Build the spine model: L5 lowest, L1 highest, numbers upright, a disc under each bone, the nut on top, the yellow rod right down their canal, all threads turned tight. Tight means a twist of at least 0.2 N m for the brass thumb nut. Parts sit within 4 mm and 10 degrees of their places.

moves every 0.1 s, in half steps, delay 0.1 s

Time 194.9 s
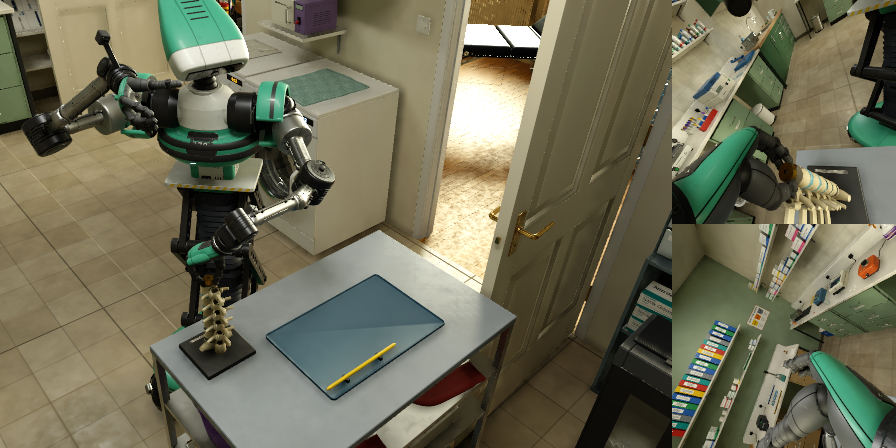C535 R411631535594491468471525408096t515488623i521606624m504606625r487607622l472604602e313683598 L425743530499600500585501447019t515472624i524438625m506439625r490458556l478458551e480705587

L498498503501524498500
hold
hold
L498500503498488499500t500487497i499505499m500503499r500499499e518498503
L499500502498472499500t500495499i500502499m500501499r500499500
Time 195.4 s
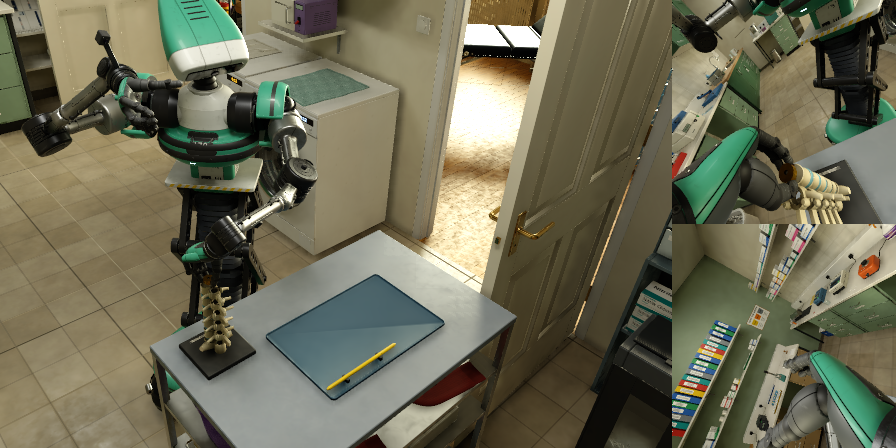C535 R411631535594491468471525408096t515488623i521606624m504606625r487607622l472604602e313683598 L425743530500600501579501439019t516473625i523439625m506440625r490458556l478458551e478703586

L499498502501448498500t500501500i500499500m500499500r500501500
L498500499501426498500i500499500m500499500r500501500
L501500498498408499500t501501500i500498500m500498500
L503500500498398499500t502501500i500497500m500497500
L503498500500392500500t501504500i500494500m500494500r500500501l500500501e577502547
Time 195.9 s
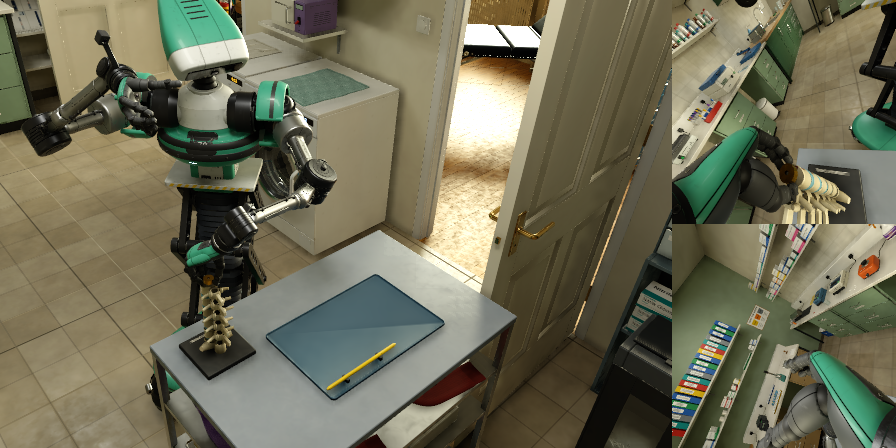C535 R410631535594491468471525408096t515488623i521606624m504606625r487607622l472604602e313683598 L425743529501600500600499498024t515476625i524437625m506437625r490459556l478458551e496708595

L503498500500392500500i500493500m500493500r500501502l501502503
L502500501500394500500t499501500r500501506l501502505
L500500500498396499500r500501504l500501504
L500500500498396499500t500498500r500500503l500501502
L501498498498394499500r500500502l500500502
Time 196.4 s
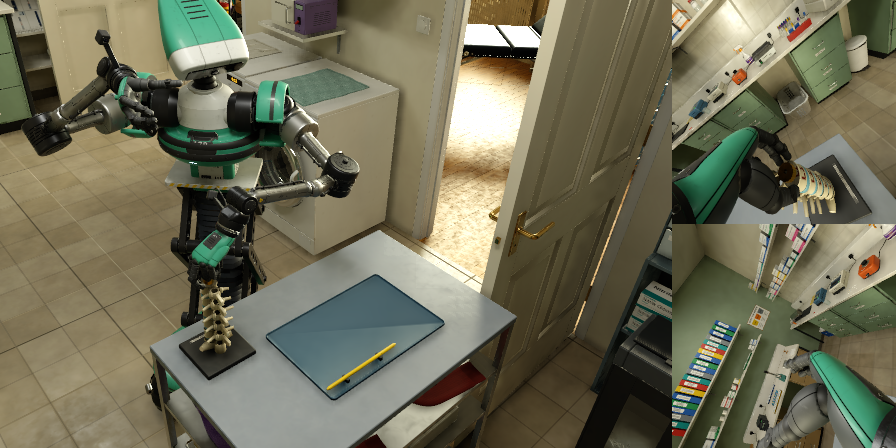C535 R410631535594491468471525407096t515488623i521606624m504606625r487607622l472604602e313683598 L425743530500600501556499583034t515478625i524429625m506430625r490460561l478460556e505707601

L503498500498394499500r500500502
L502498501500394497500r500500502
L502500501501392496500r500500502l500500502e425506457
L500500500501396496500r500500502
L500498500498432496500r500500502
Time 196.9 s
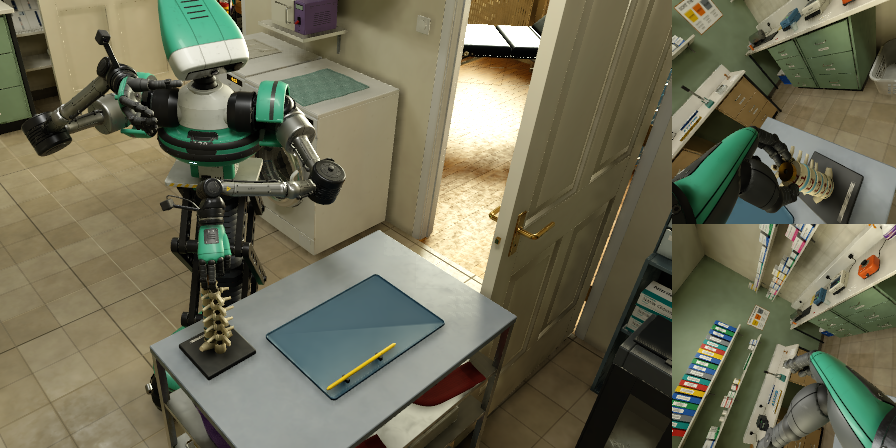C535 R410631535594491468471525408096t515488623i521606624m504606625r487607622l472604602e313683598 L426743530498600501461499592033t515477625i524429625m506430625r490460564l478460558e489710592

Ll501500501
hold
L503498502501500498500
hold
Lt500496500i500503500m500501501
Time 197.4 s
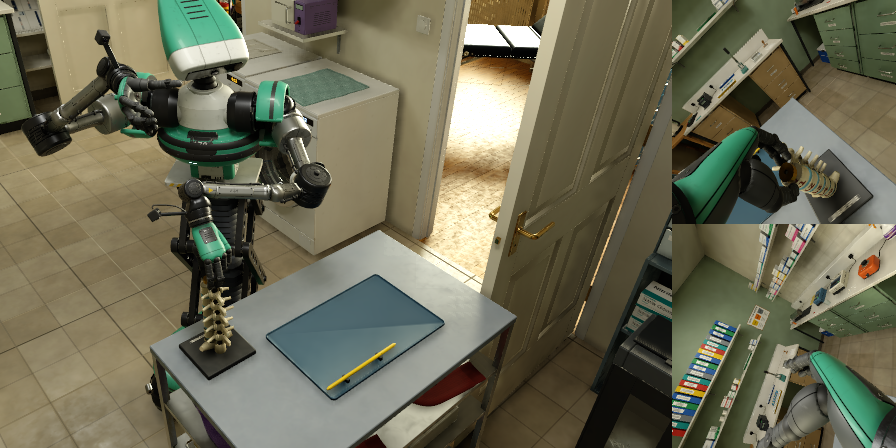C535 R411630535594491468471525408096t515488623i521606624m504606625r487607622l472604602e313683598 L426743530500600500443500582033t515477625i524429625m506430625r490460566l479461560e486710591

L498500499t500493500i500505500m500504501
Li500505500m500505500
Lt500499500i500505500m500506500
Li500505500m500506500
Li500505500m500505500
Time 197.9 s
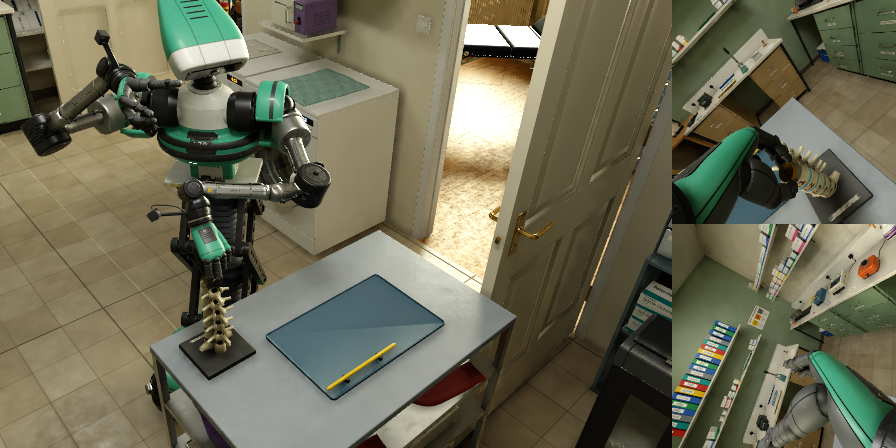C535 R410630535594491468471525408096t515488623i521606624m504606625r487607622l472604602e313683598 L426743530500600500443500582023t515474625i524436626m506437626r490460566l479461560e486710591

Lt500499499i500501499m500506499
Lt500490498i499503499m500503499
Lt501482495i499506498m500505497r500500497l500500497
Lt502479494i499508498m500507496
L500500500500502500500t502484496i499507498m500506497r500500497
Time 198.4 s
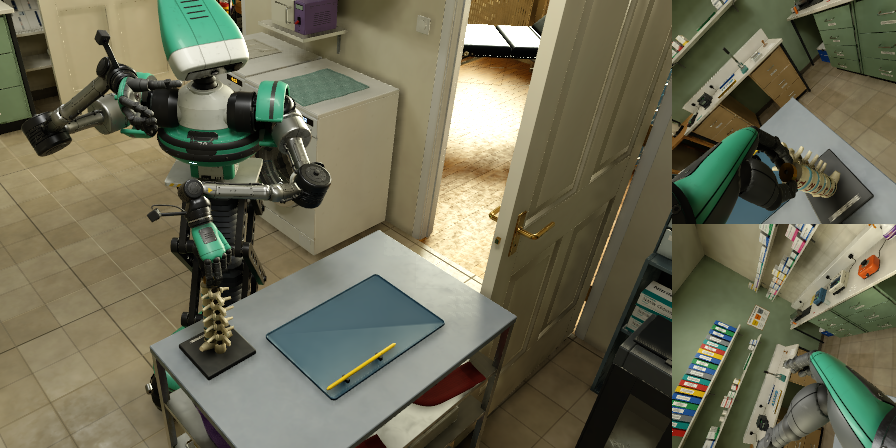C535 R410631535594491468471525408096t515488623i521606624m504606625r487607622l472604602e313683598 L426743530500600500443500582019t515472624i524437625m506438625r490460564l479460557e486710591

L500500500500520500500r500500497l501499498
L501500498500544500500l501499498
L501500498500570500500t501484496i499508498m499507497r500500497l501499498e559490524
L498500499500588503500t501482495r500500497l500500498
L498500499500598503500t501480494i498509497m500508497l500500498
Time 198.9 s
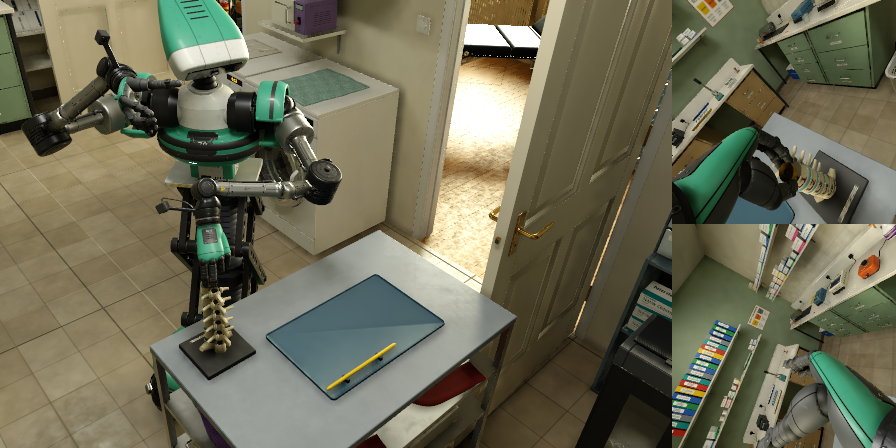C535 R410631536594491468471525407096t515488623i521606624m504606625r487607622l472604602e313684598 L426743530500600501489499599019t516472625i524438625m506439625r490460560l479459554e497709596

L498500499499600502500t501479493i498510496m500509496r500499497l500500498
L498500499499600502500l500499498
L497500500500600503500t500479493
L496498499500600503500
L496498499500600503500t498480494i498514496m500507497r499499499l500499499
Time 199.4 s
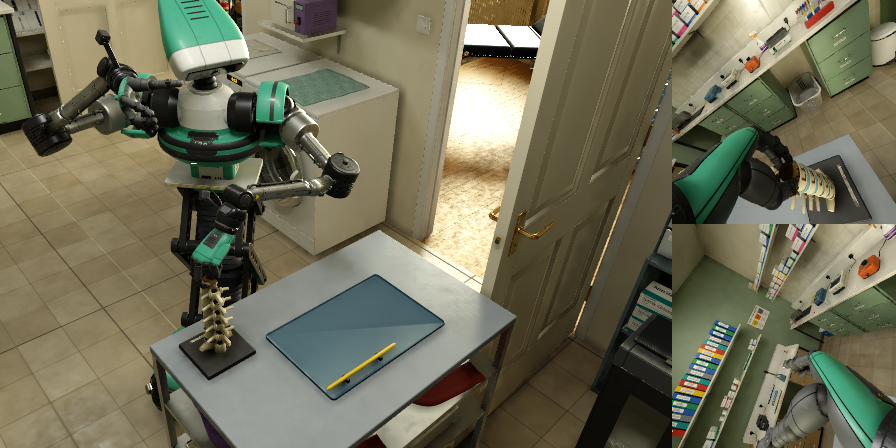C535 R411631535594491468471525408096t515488623i521606624m504606625r487607622l472604602e313684598 L426743529501600501573499568019t517471624i524435626m506439625r490459557l478459552e505707601

L496498502500600503500e468498475
L496500502500602503500
L496500502499602502500i498511497m500508497r500498499
L496500502499600502500
L498500503499600502500
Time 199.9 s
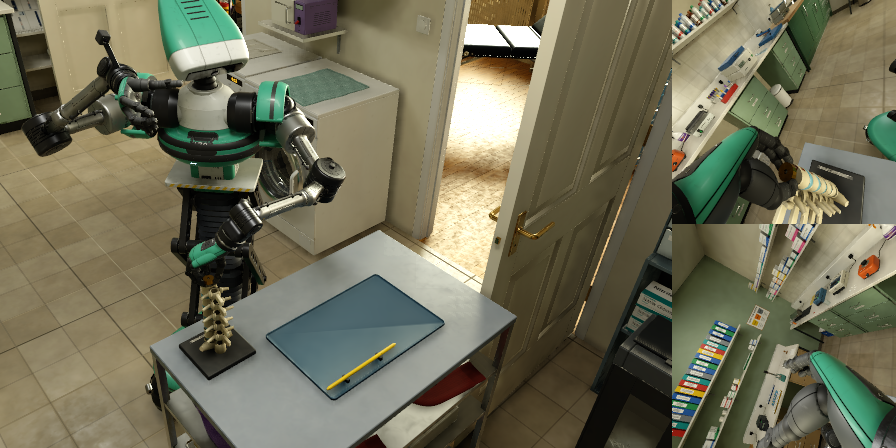C535 R411631535594491468471525408096t515488623i521606624m504606625r487607622l472604602e313683598 L425743530500600500598500481018t516472625i524438626m505439625r490457556l478458551e491707592

L497500505500596500500
L497500505501564498500
hold
Lt497479493i499509497m501506497
hold
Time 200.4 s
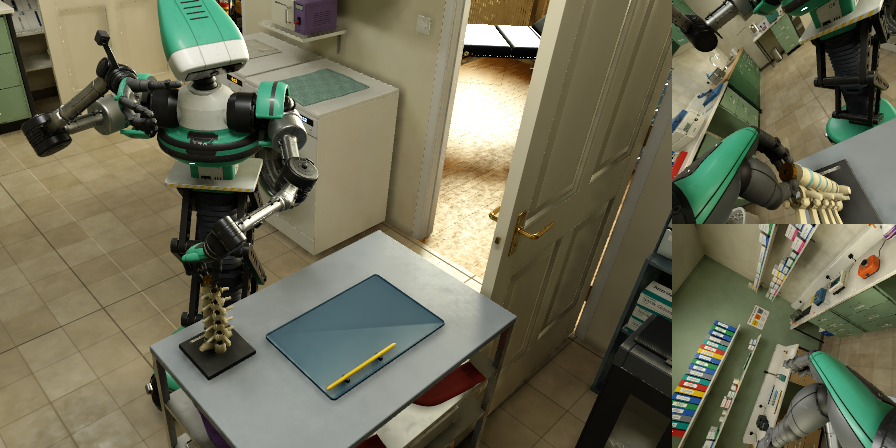C535 R410631535594491468471525408096t515488623i521606624m504606625r487607622l472604602e313684598 L425743530499600500579501439018t517472625i524439625m506440625r490457555l478458551e477703586

Lt497483495i499507498m500505498
Lt500493498i499502499m499502499
L498498503t501500500i499499500m499500500
Lt501501500i500498500m500499500
Lt501501500i500498500m500498500
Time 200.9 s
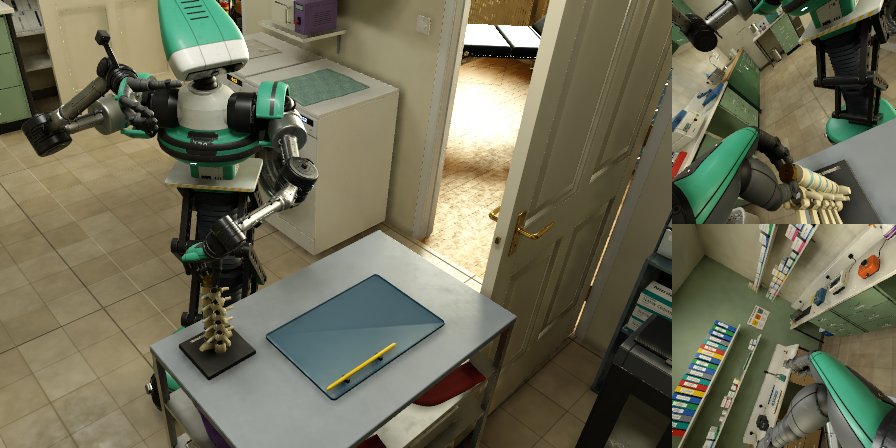C535 R410631535594491468471525408096t515488623i521606624m504606625r487607622l472604602e313684598 L425743530500600500579501438022t517475625i524438625m505439625r490457555l478458551e477703586

Lt500501500i500497500m500497500
Lt500503500i500494500m500494500r500501501l500501501
Lt499504499i500493500m500492500r500502504l500502503
Lt498503499m501494500l501502506
Lt498500499m501496500r500502506l500501503
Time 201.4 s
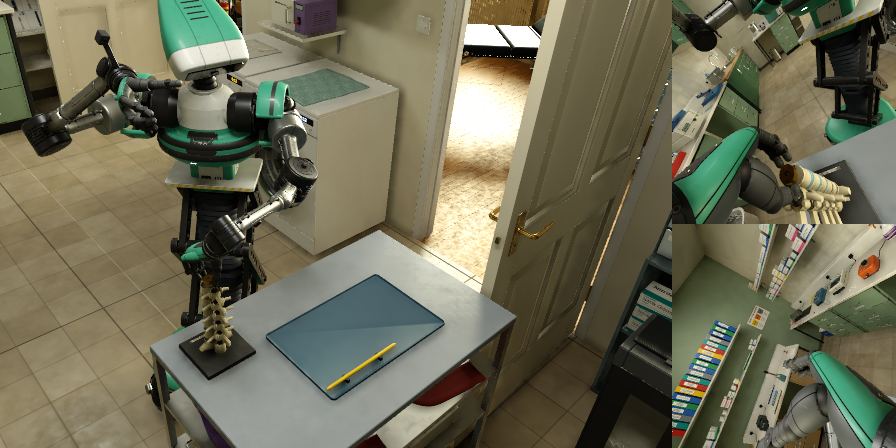C535 R410631535594491468471525408096t515488623i521606624m504606625r487607622l472604602e313684598 L425743530500600500579500438035t516480624i524429625m506430625r490459559l478460555e477703586

Lt499498500r500500504l501502503
Lr500500502l501501503
L500498500r500500502l501501503
L500490500r500500502
L500480500r500500502l500500502
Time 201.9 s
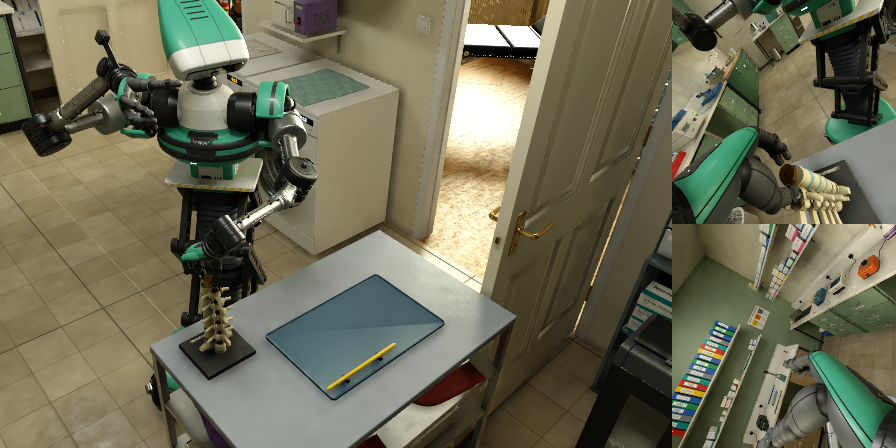C535 R410631535594491468471525408096t515488623i521606624m504606625r487607622l472604602e313684598 L425742530500600500579500438034t515478624i524429625m506429625r490459564l479461558e477702586

L500478500r500500502
L500482500
hold
L500496500
hold
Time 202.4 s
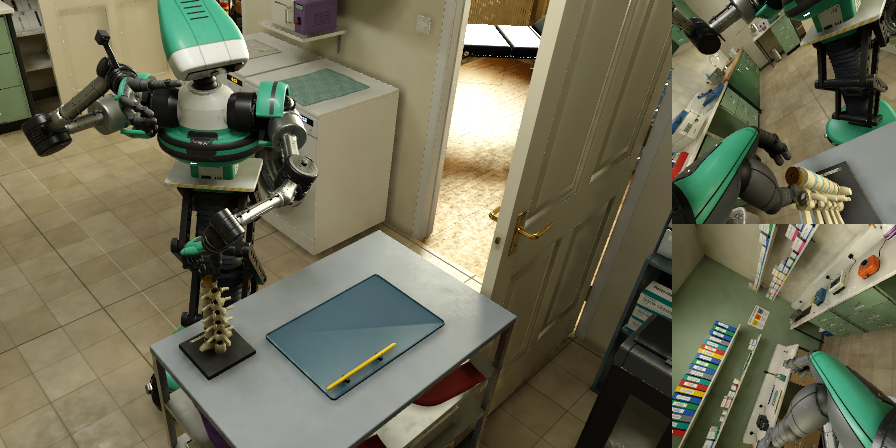C535 R410631535594491468471525408096t515488623i521606624m504606625r487607622l472604602e313684598 L425739530500600500579500438034t515478624i524429625m506429625r490459566l479461560e476701586

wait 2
Lt500503501i500496501m500503499
Lt499512502i497485502m499516489
Lt500524501i496474501m499524472
Lt500529498i495472498m500522457
Lt500523497i494481496m501509465
Lm501502483
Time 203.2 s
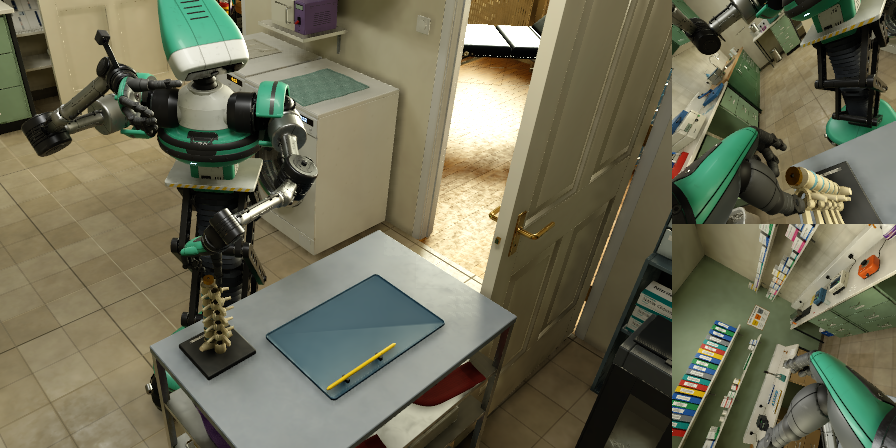C535 R410631535594491468471525408096t515488623i521606624m504606625r487607622l472604602e313684598 L425739530500600500579500438066t515508624i518398625m506456582r490459566l479461560e476701586

Lm500501494
Lm500501496
Lt500497501i499502501
L499500502500496500500t500491502i499508502e507494500
L500500500503488500500t500486501i499511501
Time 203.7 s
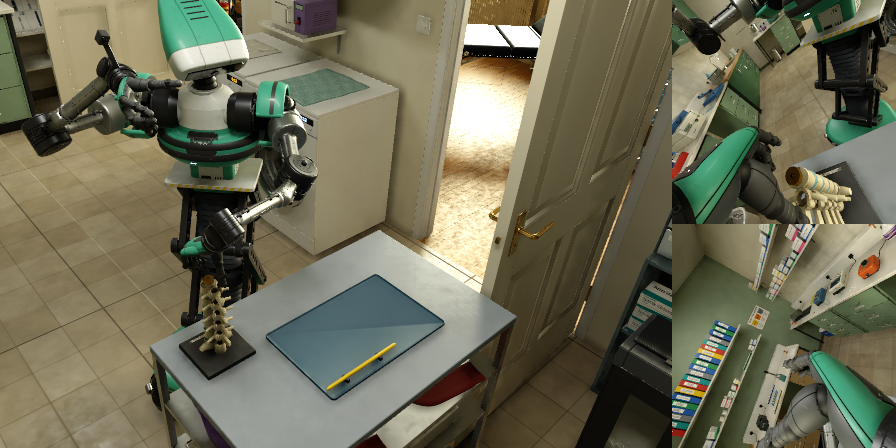C535 R410631535594491468471525408096t515488623i521606624m504606625r487607622l472604602e313683598 L425739530500600500579500439067t515509624i515398625m506456575r490459566l479461560e477700586

L500500500505474496500t500487501i500513501
L500502500509464494500t500490500i500511500
L501500498511458495500t500490500i500511500
L500500497511456495500t500490500i500511500
L501502498511454495500t500490500i500511500
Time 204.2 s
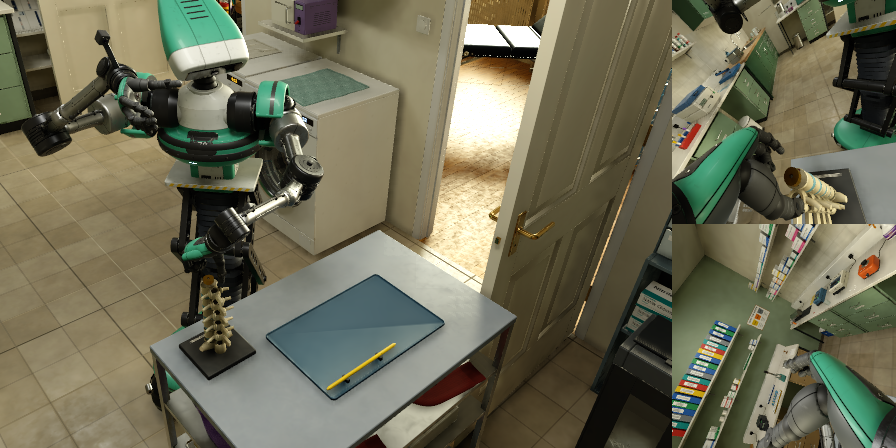C535 R410631535594491468471525408096t515488623i521606624m504606625r487607622l472604602e313683598 L425739530503600509595500469038t515490625i515417626m506456574r490459566l479461560e482702588

L501500498511454498500t500491500i500511500
L501500498512454501500t500491500i500505500
L501502498512454501500t500502500i500503500
L501502498512456501500t501495499i501510499m500500499r500500499l500500499e533504516
L503500500512456501500t500497500i500503500m501500500r500500501
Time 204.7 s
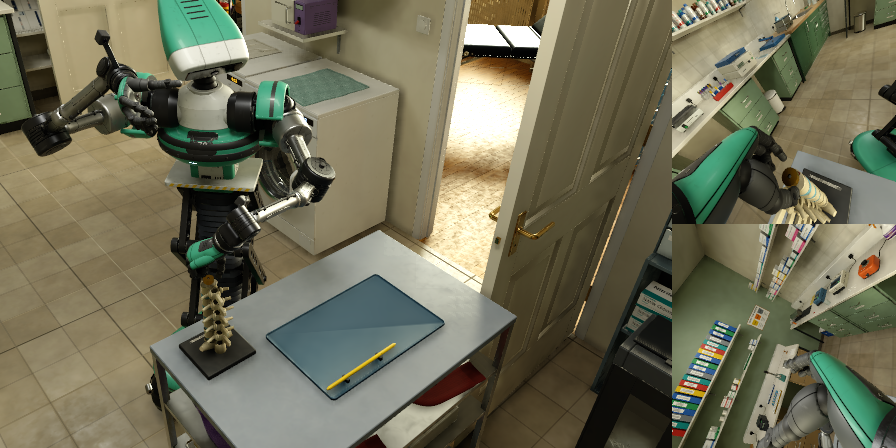C535 R410631535594491468471525408096t515488623i521606624m504606625r487607622l472604602e313683598 L425739530498598520600500508026t515482625i515426626m506456574r490459566l479461560e491705591

L503500500512454501500t501492499i501506499m500500499r500501500
L503502500512454504500t500498500i500497500m500500501r500500501l501500500
L503502500511454505500
L503502500511454505500
L503500500510456507500
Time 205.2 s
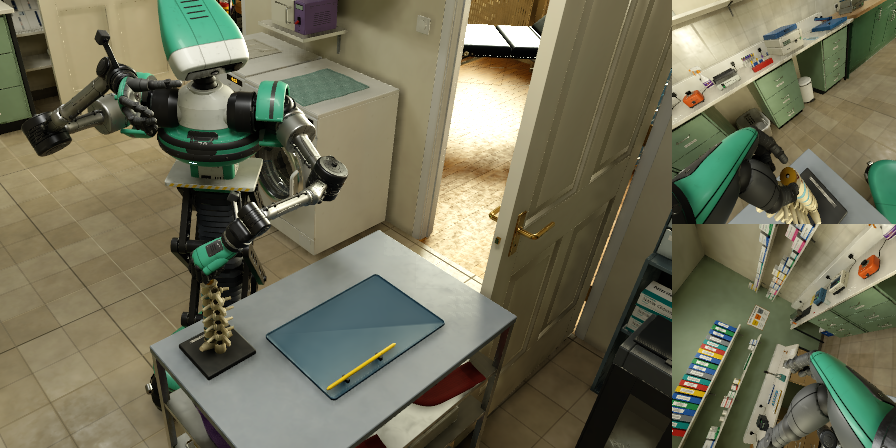C535 R410631535594491468471525408096t515488623i521606624m504606625r487607622l472604602e313683598 L425740530485595527587500549019t515477624i516430625m506457574r490460566l479461559e500707597

L503502500509456509500
L504502501509454509500
L503502502509454509500e535494527
L503502502507454507500
L503500502506454509500
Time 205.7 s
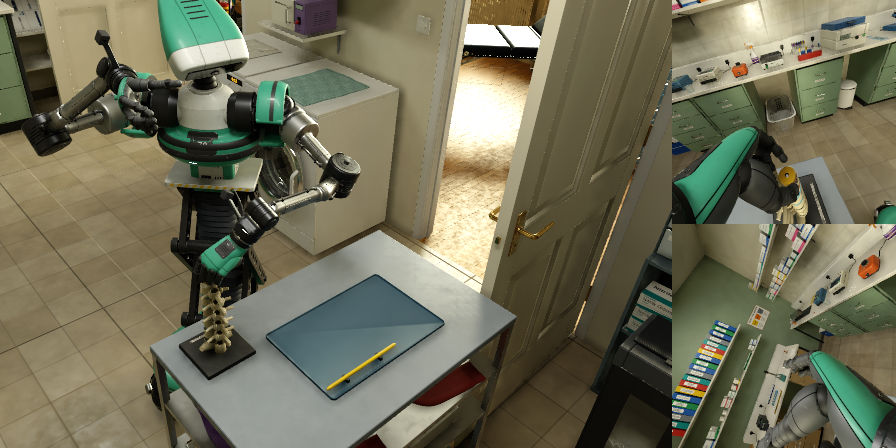C535 R410630535594491468471525407096t515488623i521606624m504606625r487607622l472604602e313683598 L425740530465591523555500583019t515477624i516429625m506456575r490459566l479461559e509707604

L503502502506454512500
L503502502505458511500
L502500501503472507500
hold
hold
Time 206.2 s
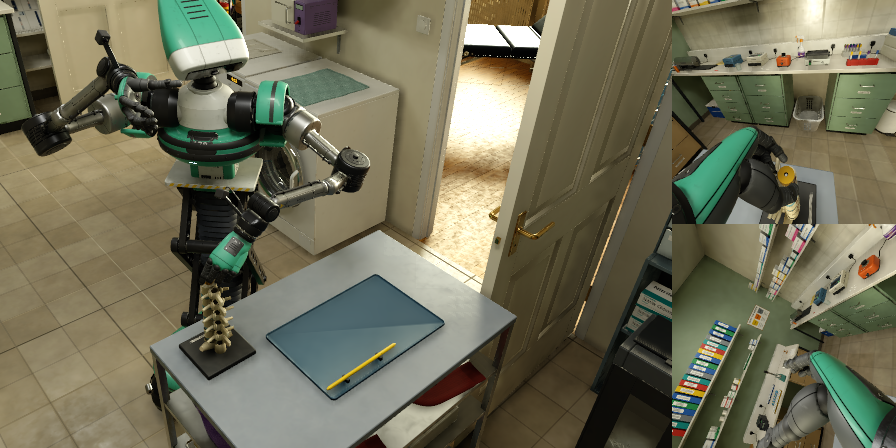C535 R410631535594491468471525407096t515488623i521606624m504606625r487607622l472604602e313683598 L426740530453587514528500596019t515477624i516429625m506456575r490459566l479461559e513707609

hold
hold
L500500503501480506500
L502502504501462508500
L504504505502456511500
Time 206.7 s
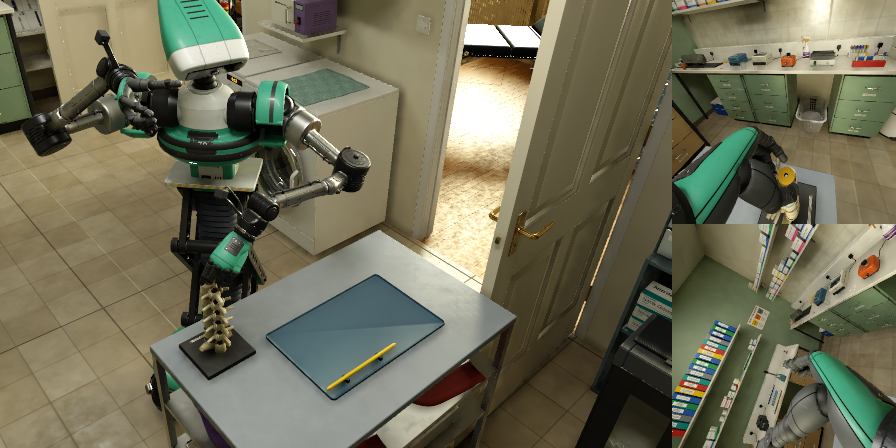C535 R410631535594491468471525408096t515488623i521606624m504606625r487607622l472604602e313683598 L425741530449586510518500598019t515477624i516429625m506456575r490459566l479461559e515707611

L502502504501454513500
L501504506499454512500
L499502504499454512500
L499502504498454510500
L499504504498454510500
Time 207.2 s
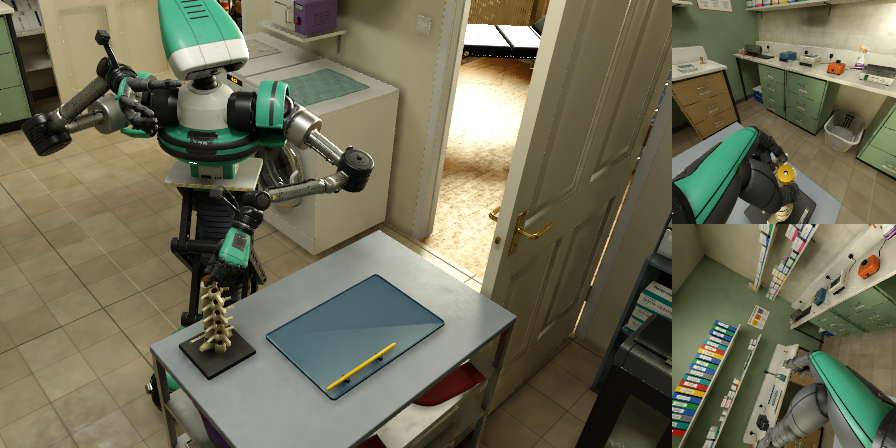C535 R410631535594491468471525408096t515488623i521606624m504606625r487607622l472604602e313683598 L426741530441579483472500596019t515477624i516429625m506456575r490459566l479461559e516711614

L499504504495454511500e485524494
L499502504495454511500
L498502503493454510500
L497502505493454510500
L495504507491454509500e457532477
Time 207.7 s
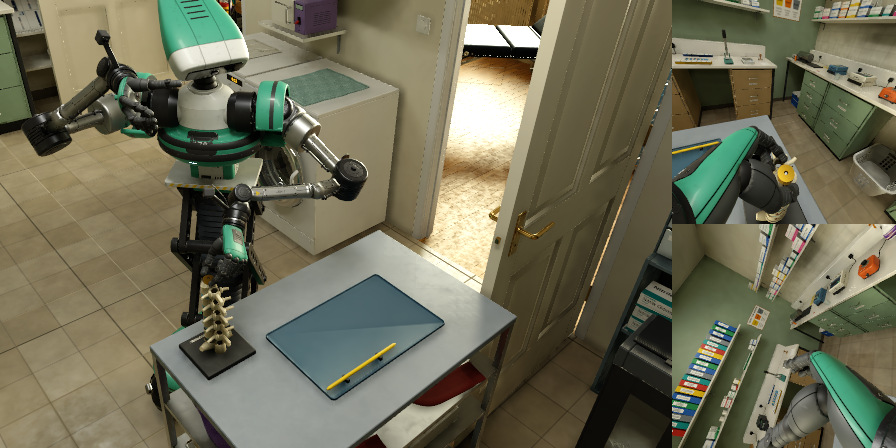C535 R410631535594491468471525408096t515488623i521606624m504606625r487607622l472604602e313683598 L426741530447571454434500575019t515477624i516429625m506456575r490459566l479461559e509719611

L495504504493452507500e451530473
L495504504491452506500
L495504504491454506500
L495506504492458504500
L495506504492464501500
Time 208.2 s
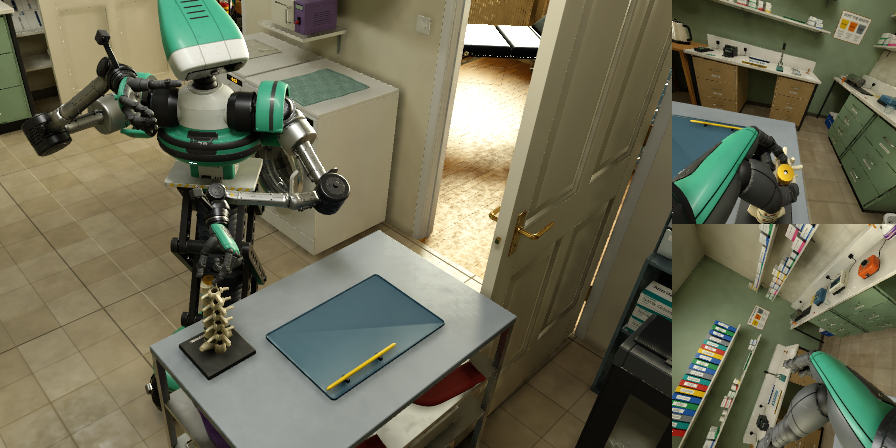C535 R410631535594491468471525408096t515488623i521606624m504606625r487607622l472604602e313683598 L426742530468563429409499541019t515477624i516429625m506456575r490459566l479461559e495728605

L496506502494474501500
L497506500497486500500
L500506500
L500508500500498500500
L500506500
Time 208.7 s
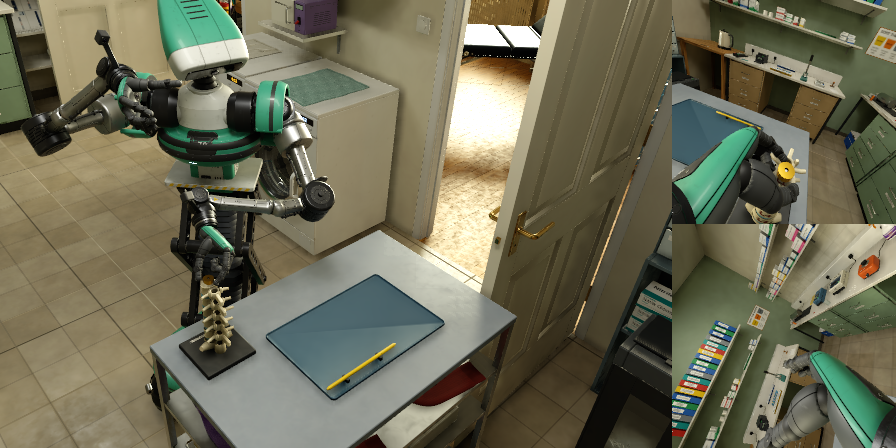C535 R410631535594491468471525408096t515488623i521606624m504606625r487607622l472604602e313683598 L425744530477560424404500529019t515477624i516429625m506456575r490459566l479461559e489731604

L500504500
L500504500
hold
hold
hold
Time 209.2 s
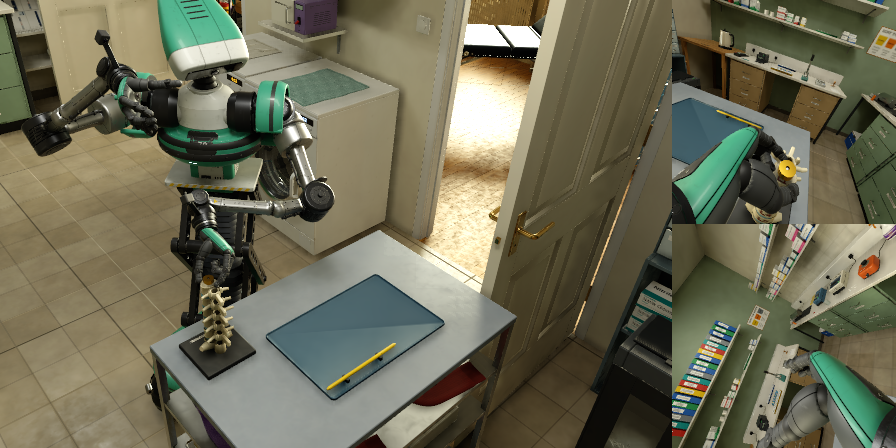C535 R410631535594491468471525408096t515488623i521606624m504606625r487607622l472604602e313683598 L425744530477560424404500529019t515477624i516429625m506456575r490459566l479461559e489731604

Lt500495500i500504500
L503498500
Lt500495500i500504500
L501500498t500501500i500504500
Li499504500
Li500505500
Lt500494499i500504499m500500499
L500500500t501484496i502512496m500500497r500500497l500499498
